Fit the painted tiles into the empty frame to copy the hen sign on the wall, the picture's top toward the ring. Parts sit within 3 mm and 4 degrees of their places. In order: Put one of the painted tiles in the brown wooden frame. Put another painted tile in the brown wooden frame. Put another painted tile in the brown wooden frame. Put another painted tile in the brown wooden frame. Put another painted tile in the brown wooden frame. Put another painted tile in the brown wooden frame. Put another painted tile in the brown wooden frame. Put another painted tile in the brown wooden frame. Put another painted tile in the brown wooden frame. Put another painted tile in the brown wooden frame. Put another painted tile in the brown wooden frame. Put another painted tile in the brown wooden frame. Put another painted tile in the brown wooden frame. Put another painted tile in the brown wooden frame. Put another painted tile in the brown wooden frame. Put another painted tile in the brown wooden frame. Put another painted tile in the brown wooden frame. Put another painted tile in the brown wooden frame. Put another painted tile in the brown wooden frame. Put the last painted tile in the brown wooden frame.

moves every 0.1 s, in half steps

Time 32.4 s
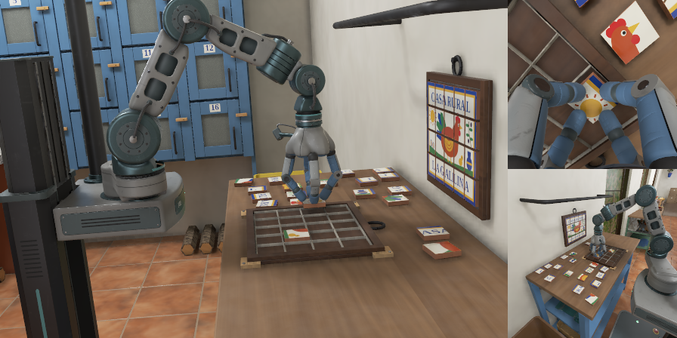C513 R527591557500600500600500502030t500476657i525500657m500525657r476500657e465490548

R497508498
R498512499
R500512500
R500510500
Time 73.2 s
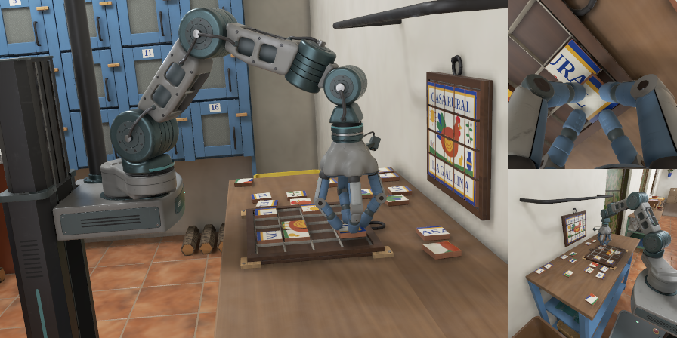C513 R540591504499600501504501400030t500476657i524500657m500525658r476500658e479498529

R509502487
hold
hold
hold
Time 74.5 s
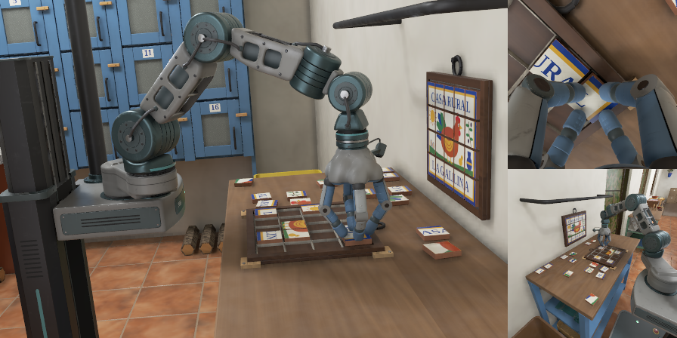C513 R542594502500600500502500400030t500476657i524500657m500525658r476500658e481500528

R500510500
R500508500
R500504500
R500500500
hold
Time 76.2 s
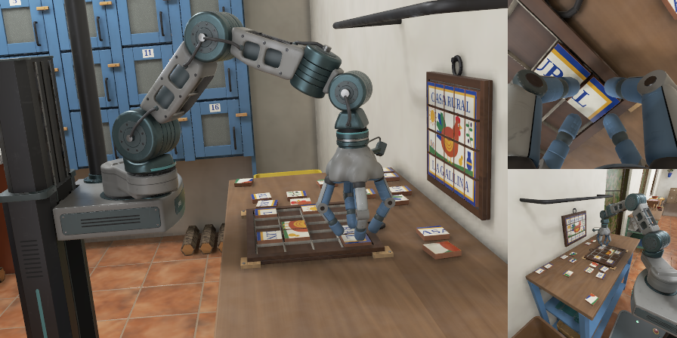C513 R543593504500600500502500400047t500467658i533500657m500533657r467500657e481499529

R534482566
R544484586
R553490602500498500500
R556496611500496500500
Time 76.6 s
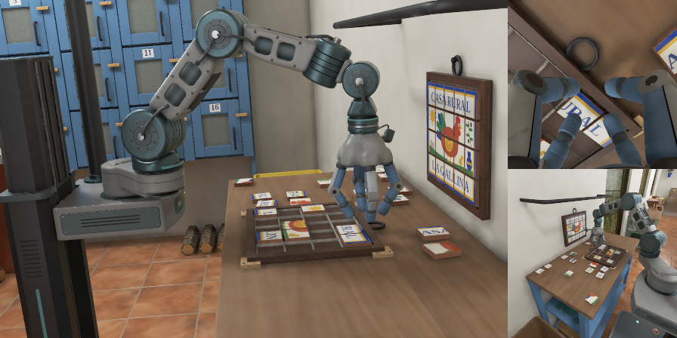C513 R552590522500600500503500400047t500467658i533500657m500533658r468500657e487499538

R556498614500496500500
R559500614500496500500
R559502614e545522557
R557506612500498500500e545528557
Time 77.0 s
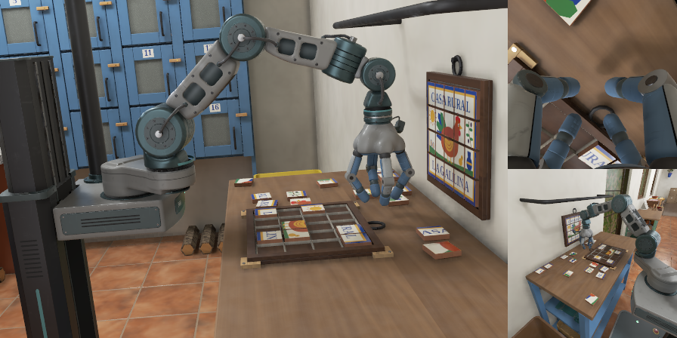C513 R564590546500600500506500400047t500467658i533500657m500533658r468500657e496502551

R553512604500498500500
R548520594
R538528574501498498500
R526528553
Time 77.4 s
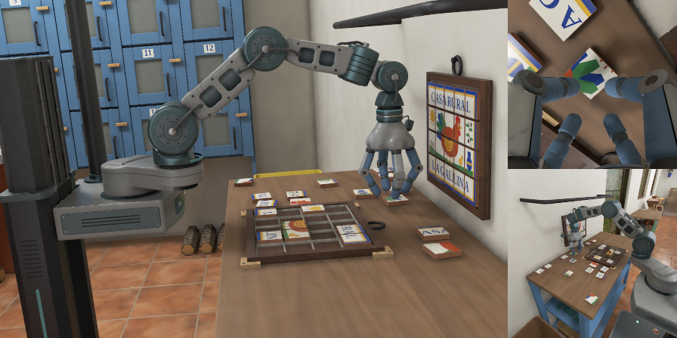C513 R575594566499600500507500400047t500467658i533500657m500533658r468500657e506508562

R515524528
R508518513
hold
hold
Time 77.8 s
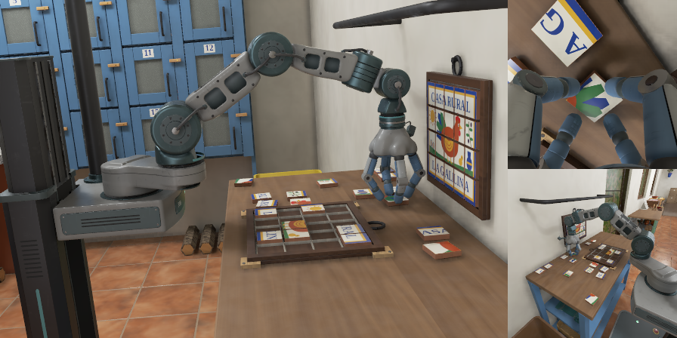C513 R577598570500600500507500400047t500467658i533500657m500533658r468500657e508511565

R499500502
hold
R500500500t500506500i495500500m500494500r505500500
Rt500512500i489500500m500488500r511500500
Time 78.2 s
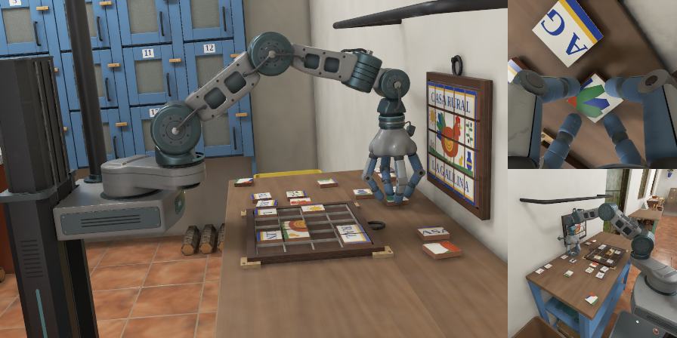C513 R577598570500600500507500400044t500469658i532500657m500532658r469500657e508511565

Ri489500500r511500500
Ri496500500m500494499r504500500
Rt500502499
Rt500506497i491500496m500491496r506500497
Rt500510495i484500493m500484493r513500494
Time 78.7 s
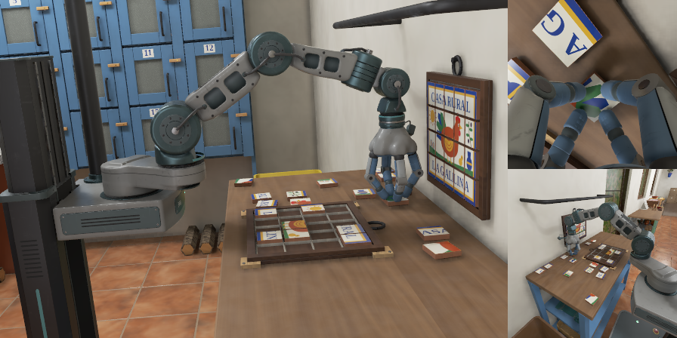C513 R577598570501600500507500400029t500476658i527500658m500525658r478500657e508510565

Rt500513494i480500491m500480491r516500492
hold
R498502499
R498500499
R498496499
R498490499499498502500t500511495i483500492m500483492r513500494
R492482497500492500500t500509496i486500494m500486494r510500496
R481476492500482500500r510500495
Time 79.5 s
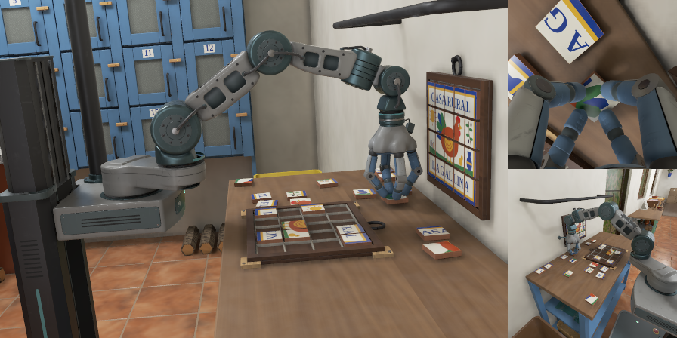C513 R576596570500600500510500400029t500476658i527500658m500525658r478500657e507509565

R462474478500468500500
R444474468500452500500t500510495i485500493m500485493r511500494
R424480458500434500500t500511495i483500492m500483492r513500494
R409486452499420502500t500513494i481500491m500481491r515500493e421458456
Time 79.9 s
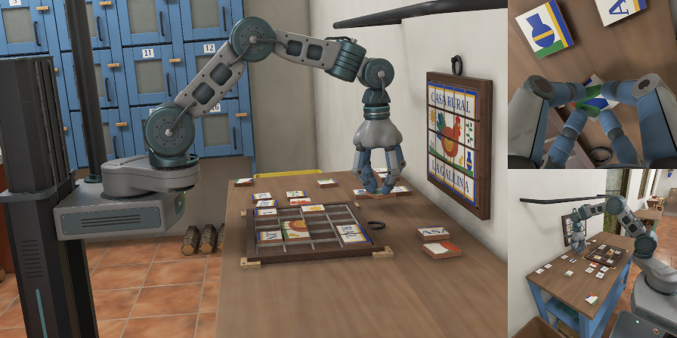C513 R565591564501600500543499410029t500476658i527500658m500525658r478500656e497501559

R401494446500414503500i480500491m500480490r516500492
R398498444500412503500
R399502445502412501500
R402504447500416503500
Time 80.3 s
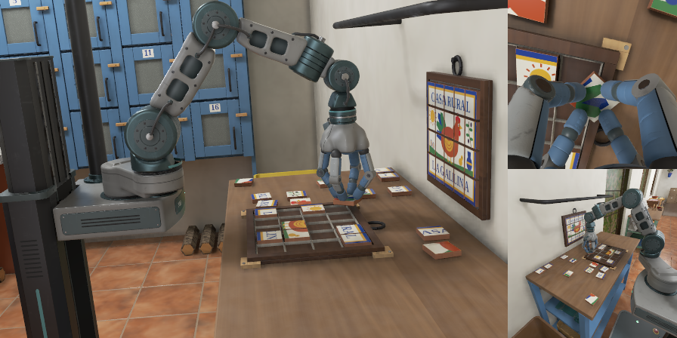C513 R543590552501600500589499454029t500476658i527500658m500525658r478500656e478493549

R417504455499428502500
R434504465499442502500
R456504476500460503500
R474502484500476503500
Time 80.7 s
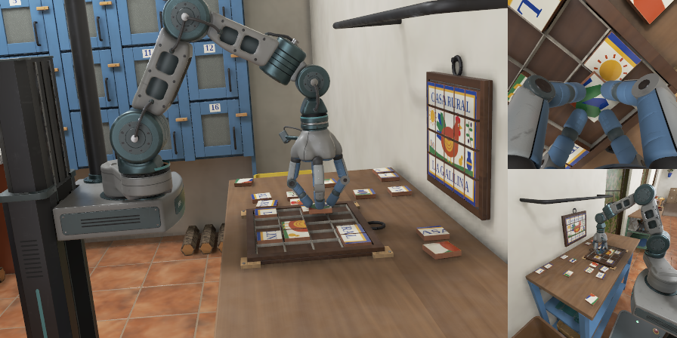C513 R529591544500600500600500496029t500476658i527500658m500525658r478500656e467489545

R487502493500488500500
R496500499500496500500t500511495i483500492m500483492r513500494
Rt500510496i486500494m500486494r510500496
hold
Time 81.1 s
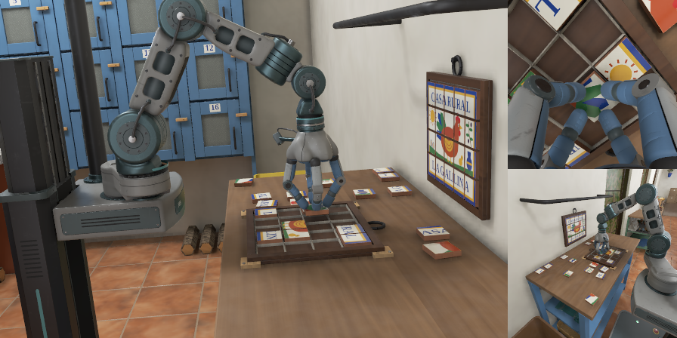C513 R527591543500600500600500502029t500476658i527500658m500525658r478500656e465488544

hold
R500504497r510500495
R499508494
R499510494
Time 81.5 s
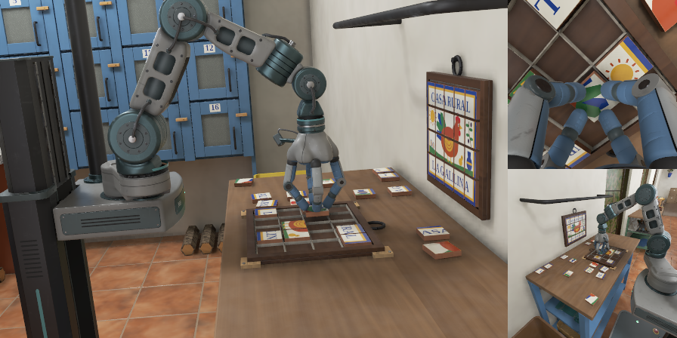C513 R527592543500600500600500502029t500476658i527500658m500525658r478500656e466489544

R500510497
R500510500
R500510500
R500510500
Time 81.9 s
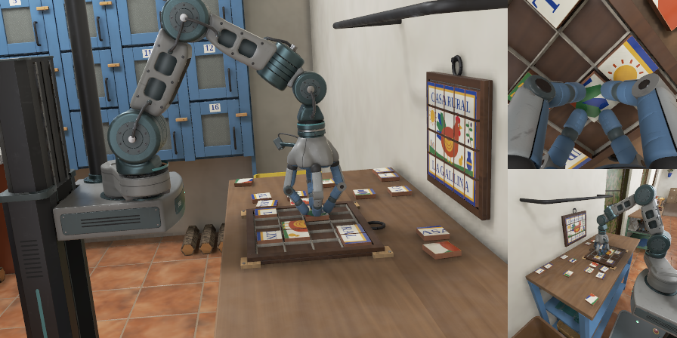C513 R527595542500600500600500502029t500476658i527500658m500525658r478500656e467489544

R500510500
R500508500
R500500500i484500493m500484493r512500495
Rt500511495i483500492m500483492r513500494
